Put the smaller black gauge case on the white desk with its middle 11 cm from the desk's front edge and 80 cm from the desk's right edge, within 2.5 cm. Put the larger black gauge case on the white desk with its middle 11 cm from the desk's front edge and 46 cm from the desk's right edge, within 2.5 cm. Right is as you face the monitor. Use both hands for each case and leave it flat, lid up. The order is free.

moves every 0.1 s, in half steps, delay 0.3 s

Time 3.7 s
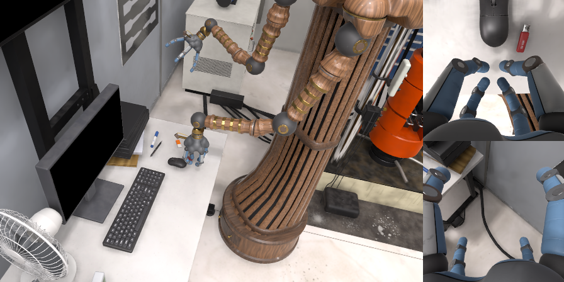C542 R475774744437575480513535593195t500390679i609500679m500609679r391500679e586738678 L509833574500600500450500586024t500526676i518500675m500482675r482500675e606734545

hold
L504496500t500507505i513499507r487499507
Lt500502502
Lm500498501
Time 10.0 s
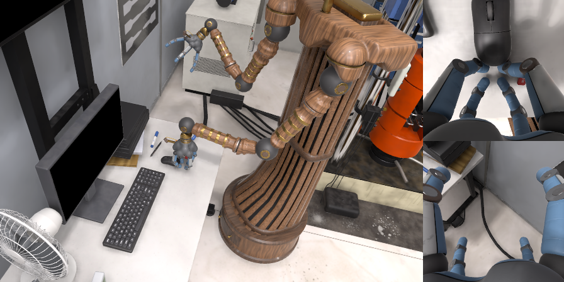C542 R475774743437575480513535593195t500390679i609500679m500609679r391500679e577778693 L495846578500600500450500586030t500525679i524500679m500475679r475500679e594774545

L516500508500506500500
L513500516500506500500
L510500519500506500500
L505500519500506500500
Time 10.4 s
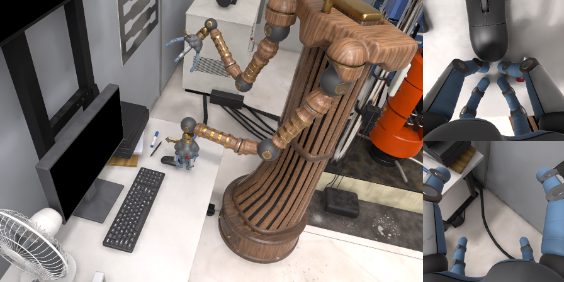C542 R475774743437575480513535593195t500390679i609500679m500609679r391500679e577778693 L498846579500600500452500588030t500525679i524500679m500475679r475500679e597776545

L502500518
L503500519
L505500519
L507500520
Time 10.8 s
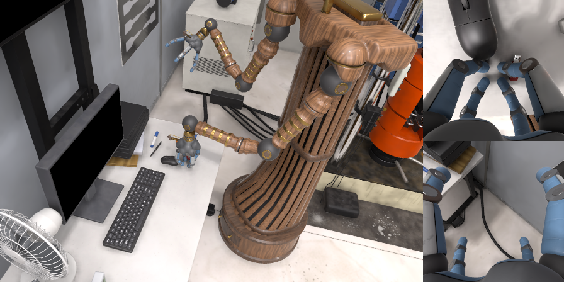C542 R475774743437575480513535593195t500390679i609500679m500609679r391500679e577778693 L499846584500600500456500590030t500524679i524500679m500475679r476500679e596776546

L509500521
L509500521t500501500i501501500
L509500521r499501500
L510500519
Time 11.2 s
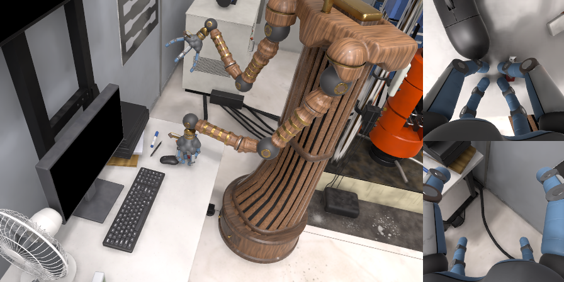C542 R475774743437575480513535593195t500390679i609500679m500609679r391500679e577778693 L500846588500600500456500590030t500524679i524499679m500475679r476500679e596775548

L509498516
L508498514
L505498509
hold
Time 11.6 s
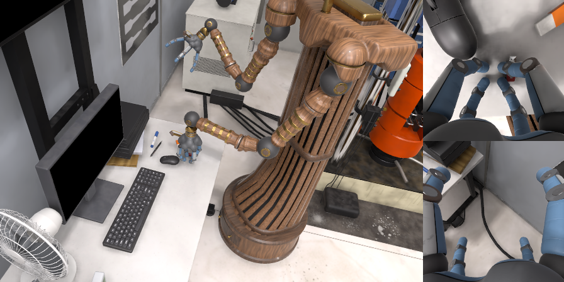C542 R475774743437575480513535593195t500390679i609500679m500609679r391500679e577778693 L501846592500600500456500590030t500525679i525500679m500475679r475500679e596776549

L501494498r500499500
L499484491
L496472483500496500500
L493460480500494500500
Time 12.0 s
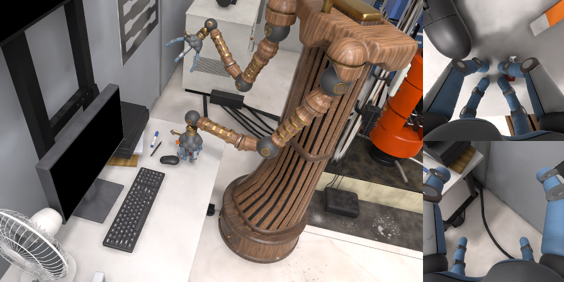C542 R475774743437575480513535593195t500390679i609500679m500609679r391500679e577778693 L502846593500600500456500590030t500525679i525500679m500475679r475500679e596775549

L488450482
L485446483500496500500
L485450488500494500500e474488490
L491470494e480492492
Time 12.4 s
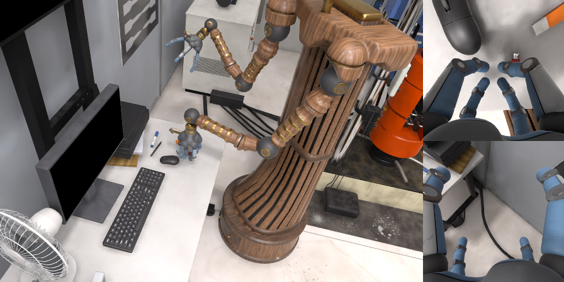C542 R475774743437575480513535593195t500390679i609500679m500609679r391500679e577778693 L500838590500600500453500589031t500525679i525500679m500475679r475500679e595775548

L499490497
hold
hold
hold
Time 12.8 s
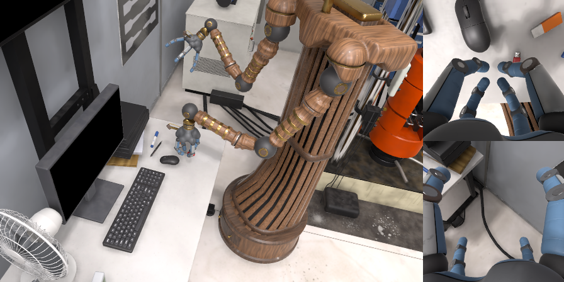C542 R475774743437575480513535593195t500390679i609500679m500609679r391500679e577779693 L497831588500600500451500587031t500525679i525500679m500475679r475500679e592774547

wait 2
L501500496
hold
L503498499
hold
R501498496t500503500i498500500m500498500r502500500 L500496500t500503500i503500500m500497500r497500500
R491500484500496500500t500508500i492500500m500492500r508500500 L492492499500502504500t500509500i509500500m500491500r491500500
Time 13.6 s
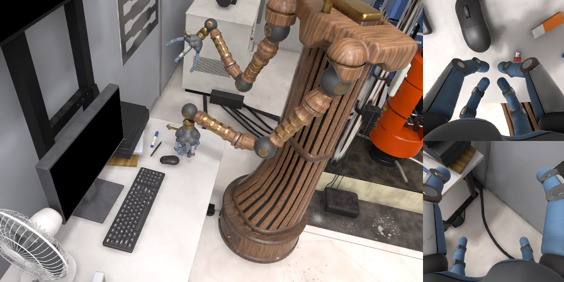C542 R475774743437575480513535593195t500390679i609500679m500609679r391500679e577779693 L497831588500600500451500587031t500525679i525500679m500475679r475500679e592774547

R481504467499490502500t500512500i488500500m500488500r512500500 L480484496500504511500t500514500i514500500m500486500r486500500
R473508455497484501500t500510500i489500500m500489500r511500500 L470478495502506518500t500516500i517500500m500483500r483500500
R469510449496478500500t500502501i497500501m500497501r503500501 L466474493501510524500t500517500i518500500m500482500r482500500
R466510446496472500500t500509502i482500503m500482503r518500503 L465474495502512529500t500517500i519500500m500481500r481500500
R466510446496470500500t500498499i498500499m500498499r502500499 L467476496503512531500t500518500i519500500m500481500r481500500
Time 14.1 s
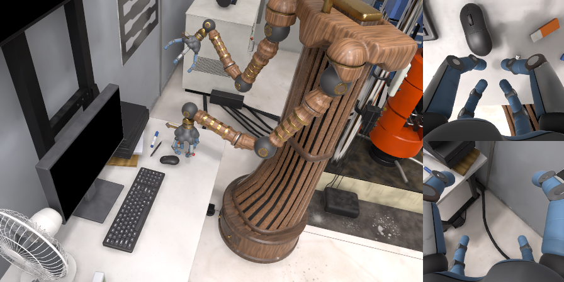C542 R471775737438575475507536593175t500402679i597500679m500598679r402500679e576779692 L492828588493600500454496589057t500539679i538500679m500463678r463500679e592774546

R467508448496470500500t500500498 L468478494504512534500t500517500i519500500m500481500r481500500
R468508451496470500500t500502499i498500499m500498499r502500499 L470480495501512535500t500514500i515500500m500485500r485500500
R469508453496470500500t500502500i503500499m500503499r497500499 L472482495501514535500
R470508452496470500500 L474482496502514533500
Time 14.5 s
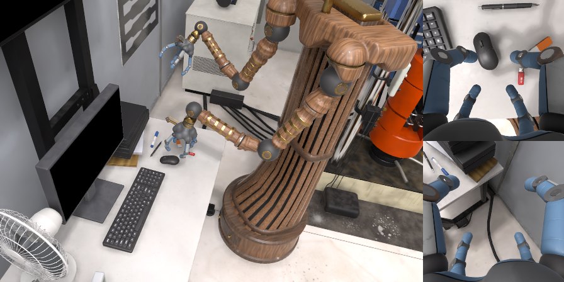C542 R463778725446574460486539591168t500404679i591500680m500591680r409500680e571777694 L484823587471596504464485592102t500561679i560500679m500440679r440500679e599777545

R469508453495470502500 L474482496504512534500
R469508453495470502500 L474482494503512536500
R469508453496470500500e465476523 L474482494501512535500
R467508448496470500500i501500500m500501500r499500500 L472482493502512533500
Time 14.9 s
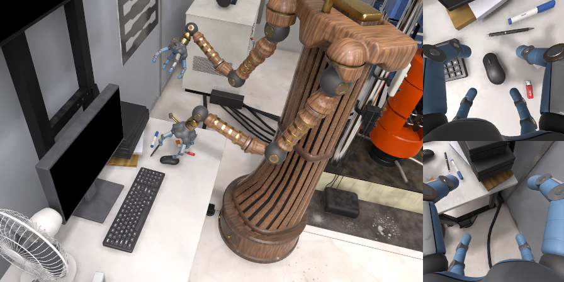C542 R456780714457572446465542584168t500406679i593500679m500593679r407500679e564773698 L476819586449585509478477595119t500569679i569500679m500431679r431500679e608781544

R464510445496470500500 L470480495504514534500
R460510437497470501500 L466480493502512533500
R455512429497476501500 L460476493502510529500
R450514420497482501500 L455472493502508522500
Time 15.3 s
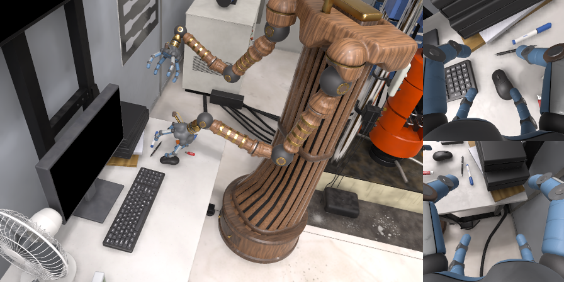C542 R448783702471569434447545571169t500406679i594500679m500594679r406500679e556768702 L469814586431570517495472596119t500569679i569500679m500431679r431500679e616783545

R447516417499490502500 L453470494501504513500
R449516417 L453468494
R455514424 L455470493
R459512430e476492484 L459472495
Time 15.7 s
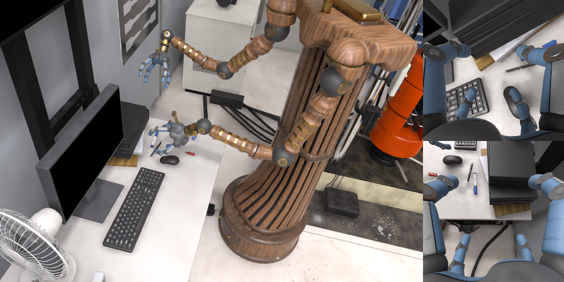C542 R437786686481568429436546562169t500406679i595500679m500595679r405500679e546763700 L458808585421558521505471596119t500569679i569500679m500431679r431500679e614782543

R462510438 L465476497
R467508446 L469476496
R473506453 L474480496
R477504459 L478482496
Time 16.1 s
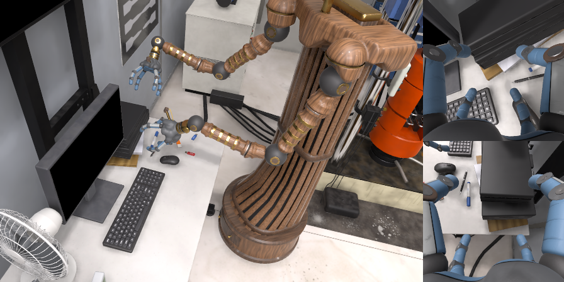C542 R427790670481568429436546562169t500406679i595500679m500595679r405500679e540762695 L448803584421558521505471596119t500569679i569500679m500431679r431500679e604779541

R481504467 L484486496
R486502475 L486486497e477488489
R494500487
hold
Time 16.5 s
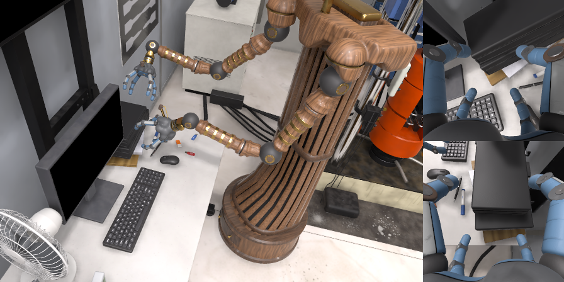C542 R421792661481568430436546562169t500406679i595500679m500595679r405500679e536761692 L443799583421558521505471596119t500569679i569500679m500431679r431500679e598776540

hold
hold
hold
hold
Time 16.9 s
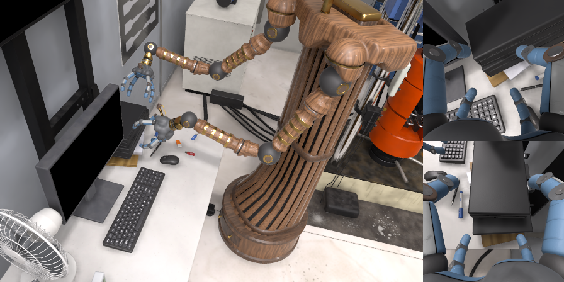C542 R420792659480568430437546562169t500406679i595500679m500595679r405500679e536760691 L442799583421558521505471596119t500569679i569500679m500431679r431500679e596775539

R503496497
R505494498
hold
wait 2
R496506494 L485502500
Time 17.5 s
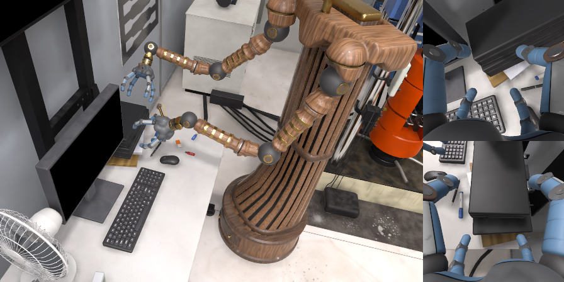C542 R420792659480568430437546562169t500406679i595500679m500595679r405500679e536761691 L441799583421558521505471596119t500569679i569500679m500431679r431500679e596775539

R489514489 L467504502
R484520485 L453506505
R481520484 L446508507
R482520480 L445508508
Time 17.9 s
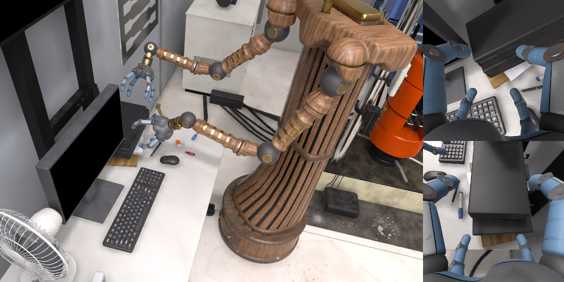C542 R419794658480568430437546562169t500406679i595500679m500595679r405500679e535760691 L438799583421557521505471596119t500569679i569500679m500431679r431500679e593774539

R485518477 L449506510
R488512476 L453504510
R490506477 L460500510
R494504478 L468498511
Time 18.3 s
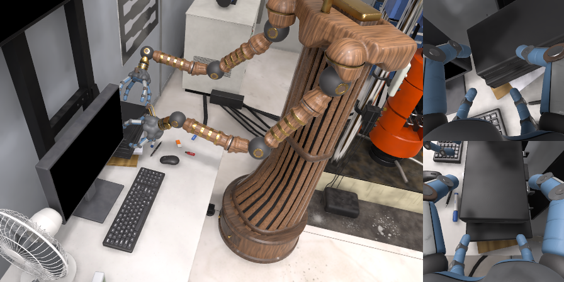C542 R414799654481568429437546562169t500406679i595500679m500595679r405500679e532758689 L425802585421558521505471596119t500569679i569500679m500431679r431500679e581767540

R497500480 L476498512
R500498478 L490498515
R502498477 L502498522
R502496477 L505496526
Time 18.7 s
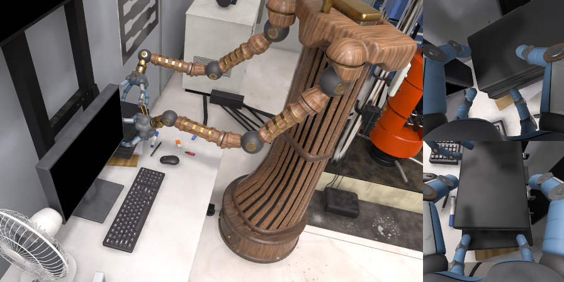C542 R412801649480568430437546562169t500406679i595500679m500595679r405500679e530758687 L416802588421557521505471596119t500569679i569500679m500431679r431500679e573761542

R503496475 L502496527
R502498473498500499500 L504498529502502501500
R501500470m503495501r504496501 L504498529m499510501
R503502471m505492502 L503500525m498516501
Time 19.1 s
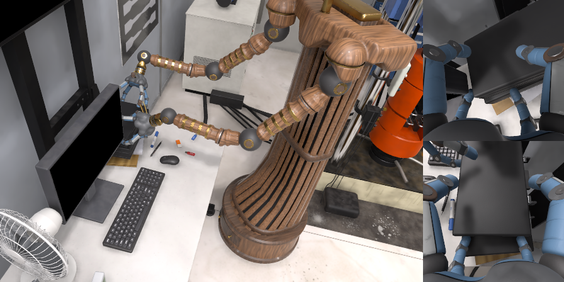C542 R412800646480569430437545563174t500406679i595500679m497599678r402504678e530758686 L416802593421558521504471596128t500569679i569500679m501422678r431500679e572760545

R504502474m506490503r507494503 L502500522m496523501
R503504475m507488504r509493503 Lm495528500r500501500
R505502476m508486504r510488503 L504498517m494532500
R512498481m508484504r512487503 L512494520m494536499
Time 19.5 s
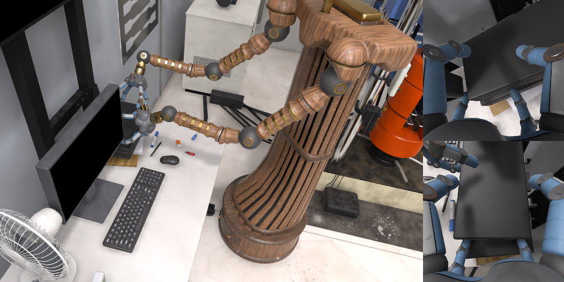C542 R412800644480571432438544564177t500406679i595500679m495603676r400508677e530758685 L417802595421558520504472596138t500569679i569500679m503411678r430499679e571759546

R519492484m509482504r513486504 L519488523m493539498e503504497
R529482488m510481504r513485503 L528480526m493543497e508508497
R534472490m511479504r514483503 L535470531m493546496
R532466491m512478504r515482503 L533466530m495550495
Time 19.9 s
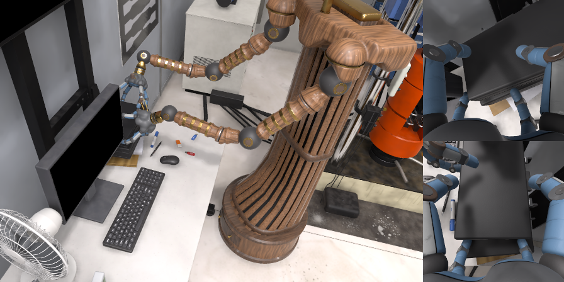C542 R412800644480571433437544564178t500406679i595500679m496603677r401508677e531759685 L417802595421558520504472596138t500569679i569500679m502411678r430500679e572761546

R526466489m512477504r516481503e510504506 L529464531m497553494
R521470485m513476503r518483503 L521468530m498556492r504499500
R516474482m514476503r519483503 L516472530m499559491r505499500
R511482478m515475503r520482503 Lm500560489r506498500
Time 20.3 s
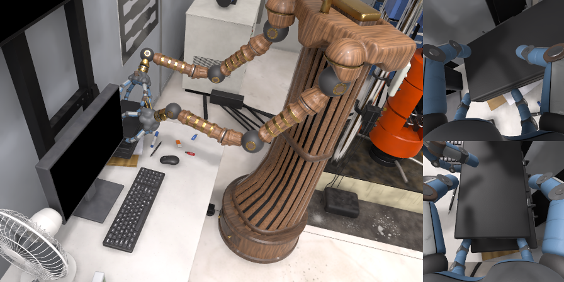C542 R418795647481571432437545564176t500405679i595500679m496601678r400506678e535762686 L423797597422558521504471596138t500569679i569500679m497412678r427501679e577764544

R507488477m515474502r520481503 L507486526m500560489
Rm516472502r521480503 Lm500559489r506498501
Rr521479503 Lr506498501
Rm515471502r521478502
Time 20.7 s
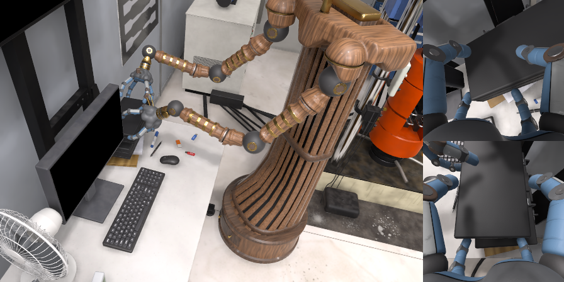C542 R420793648481571432438545564175t500405679i595500679m497600678r401506678e536762687 L424795597422559521504472596135t500569679i569500679m499415679r428501679e577764545

Rm515471502r521478502 Lm499559489r505498500
Rm514470502r521477501
R521490474r521476501 L520486531r505498500
R539488477m514470501r521476501 L538486534m497559489
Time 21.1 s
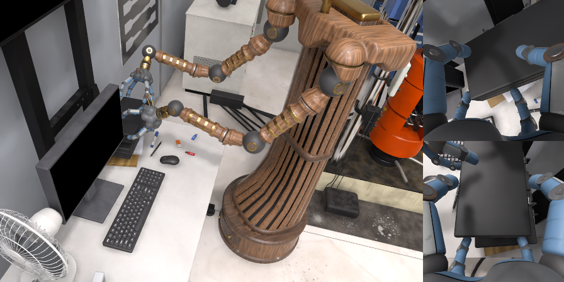C542 R420793648481571433437544564173t500406679i595500679m499598678r403504679e536762687 L425795597422559521504472596135t500569679i569500679m501415679r430501679e577764544

R559488476m514469501r521476501 L560488534m496559489r504498500
R577488474488502502500 L575488534502504505500m495559489
R590490469m514470501r521477501 L590488529
R599492462m513471501 L598490524
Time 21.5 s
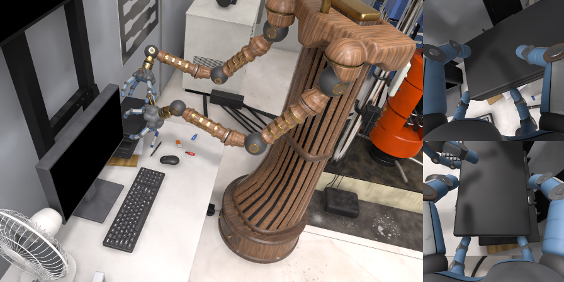C542 R426793649481572433437544565171t500406679i595500679m500596678r404501679e542766687 L431794598422559521504472596135t500569679i569500679m502415679r431500679e583768544

R602494454488498502500m513472501 L602492514m495559489
R600496443m513473501r522477500 L600494503
R591500426 L591498486505500504500m495559489r504499500
R583502410 L584500473m495559489
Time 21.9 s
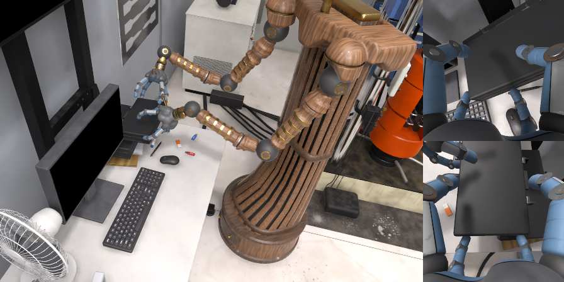C542 R446792647480572433437543565168t500406679i595500679m501593679r404500679e558776681 L450794596422559521505472596135t500569679i569500679m501414679r430500679e601778544

R570504394m512474502 L571502457
R558506385487498499500m512475502r523478501 L557506447503502503500
R546508378 L545508440m495559489r505500500
R539508378 L538508437
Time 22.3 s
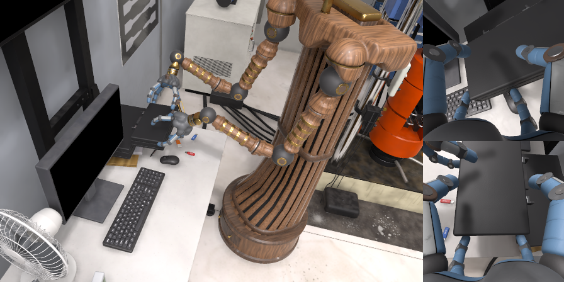C542 R462793635480572433437543565167t500406679i595500679m501593679r404500678e572782671 L468795583422559520504472596136t500569679i569500679m501414679r429499679e620784545

R536508376m512476501 L533508438m495559489r506499501
R535506374 L529508436
R533506373 L528508434
R533508373r524477500 L526508433
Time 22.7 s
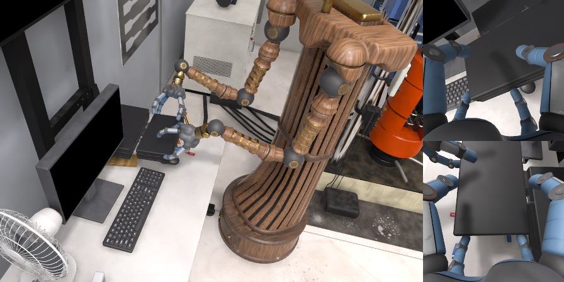C542 R469796615482572433437544564168t500406679i595500679m501593679r404500679e580785663 L475798563422559520504472596136t500569679i569500679m500414679r429500679e631786546

R533508373m512477501 L526510435r506500500
R533506373 L526510435505500504500
R534506376488500504500r524478501 L527510436
R534506376m511478501 L526512435r507500499
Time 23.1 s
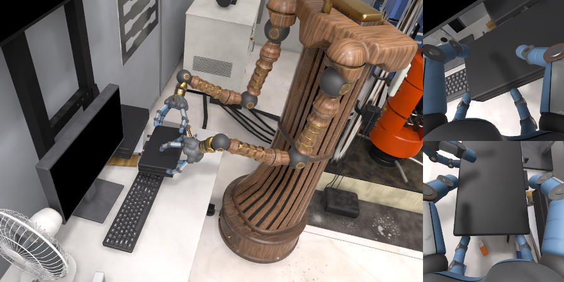C542 R474800594482572433437544564168t500406679i595500679m501593679r404500679e584785659 L481801542422559520504472596136t500569679i569500679m500414679r430500679e636786546

R534506376 L525512437
R534506376m511479501r524478501 L523510436
R534506376r525478501 L523510436
R534506376 L523512436
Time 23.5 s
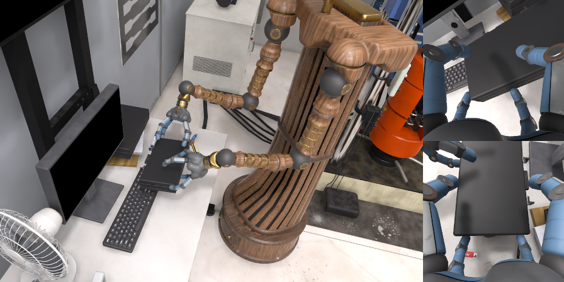C542 R479803572482572433436543563168t500406679i595500679m500593679r404500679e584785656 L486804521421558519503472596136t500569679i569500679m500414679r430500679e637786544

R535506378m512479501e485496494 L521512435m496559489
R533506378 L520512437
R532508379m512479501r526478500 L519512436
R532508379 L519514436r507501500
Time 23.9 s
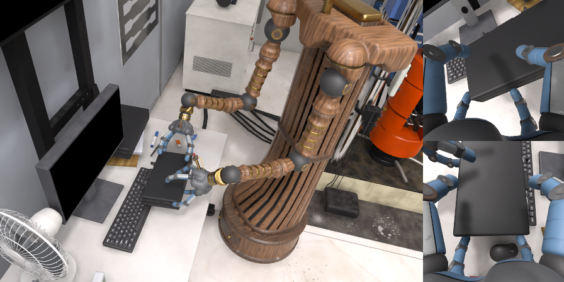C542 R485807551483573433435543563168t500406679i595500679m499594679r404500679e580784655 L491807500421558519503472596136t500569679i569500679m500414679r430499679e635786541

R530508379m513480501r526479500 L517516436
R528508380 L516520438
R527510382r527479501 L515520439504502501500r507502500
R524512385484502502500 L513522441
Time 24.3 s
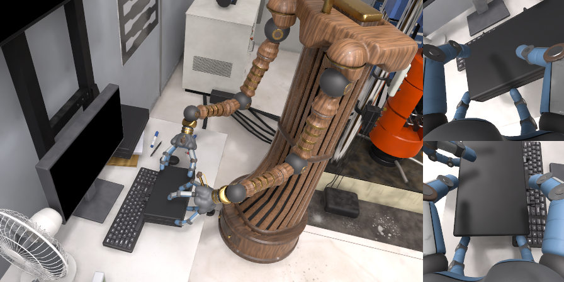C542 R489811529483573433435543563169t500406679i595500679m500594679r404500679e570782652 L496811479421558519503472596136t500569679i569500679m501414679r430499679e630785534

R522512388e452478464 L511524444506500500500e480490458
R519514396 L511526451m494560489r506502500
R518514406486502503500r527478501 L509528461
R516516416 L507530471506500502500
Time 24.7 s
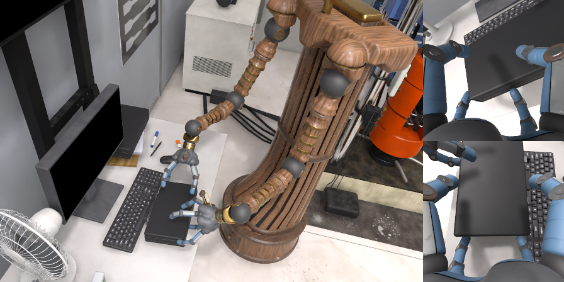C542 R493817509484573433435543562170t500406679i595500679m499595678r405501679e558778645 L500817458421558518502473596136t500569679i569500679m501414679r430499679e624782525

R514516426 L505532483r506503500
R512516438m513478502 L503534493
R507514449 L499532502
R508514458m514477502 L499532513506500500500
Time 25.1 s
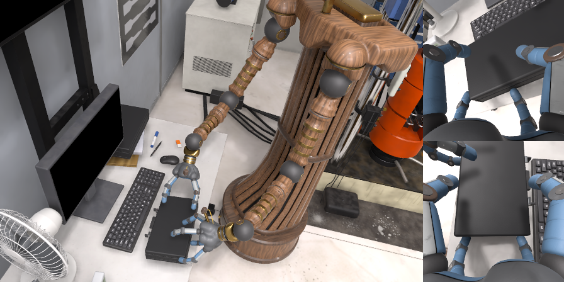C542 R495824495485573433434543562170t500406679i595500679m499596678r405500679e551773637 L503824444420558518501473596136t500569679i569500679m501414679r430499679e621780517

R507512466484504502500r526477501 L498528523r507503500
R507514471m509479502 L497524529
R507508472484502498500m508481503r524477500 L494518532
Rm504484503 L493512534506504500500m494560489r503501500
